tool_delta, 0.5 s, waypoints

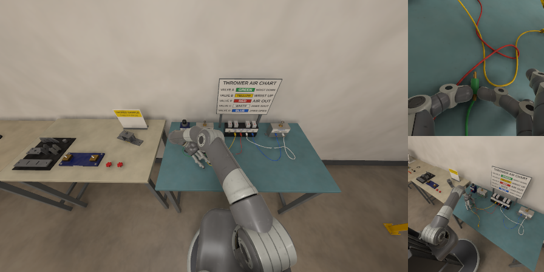R 2 904 594, 71 70 -7, 10 -21 -97, 6, tips 0 -17 158, 30 95 177, 0 12 160, -30 99 174. Base. Head 6 49. Camera 918, 0 75 66, 100 0 0

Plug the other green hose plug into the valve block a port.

R500500500500500500494t500519488i500500500m500471479r500495502 E499500
